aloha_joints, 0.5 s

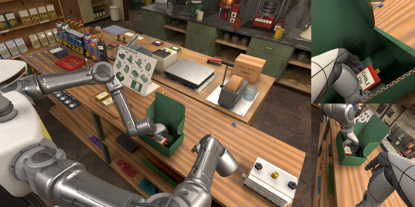R joints 80 89 -91 98 138 -44 -59, 605 -420 170, 4 8 -100, 47 88 9, 74, tips 9 -10 133, 16 112 134, 6 47 80, -11 43 71. L joints 97 8 -117 88 57 -63 131, 638 -129 21, 0 0 -100, -98 -20 0, 51, tips 13 -19 134, 25 -87 135, 7 -87 135, -12 -86 131. Torso joints 765. Base. Camera 153 -664 935, 48 58 -65, 77 -64 0
[1.691, 0.141, -2.049, 1.541, 0.987, -1.105, 2.281, 0.49, 0.013, -0.019, 0.134, 0.025, -0.087, 0.135, 0.007, -0.087, 0.135, -0.012, -0.086, 0.131, 1.396, 1.545, -1.591, 1.706, 2.417, -0.761, -1.037, 0.71, 0.009, -0.010, 0.133, 0.016, 0.112, 0.134, 0.006, 0.047, 0.080, -0.011, 0.043, 0.071, 0.765, 0.000, 0.000, 0.000]

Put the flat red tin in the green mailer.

[1.691, 0.145, -2.049, 1.544, 0.985, -1.105, 2.280, 0.45, 0.013, -0.021, 0.134, 0.025, -0.086, 0.135, 0.007, -0.087, 0.135, -0.012, -0.087, 0.131, 1.398, 1.544, -1.591, 1.708, 2.414, -0.760, -1.031, 0.71, 0.009, -0.010, 0.133, 0.016, 0.112, 0.134, 0.006, 0.047, 0.080, -0.011, 0.043, 0.071, 0.765, 0.000, 0.000, 0.000]
